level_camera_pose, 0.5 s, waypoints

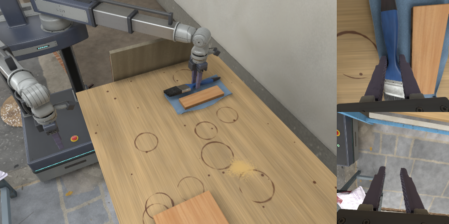R -389 790 549, 0 100 0, 47 0 -88, 30. L 135 791 875, 0 100 0, 47 0 -88, 25. Camera 1602, 1 75 66, 100 -1 0
R403697387500600500547500412030 L534698469500600500547500412025

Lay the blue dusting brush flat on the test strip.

R403700387 L534700469500600500547500412000
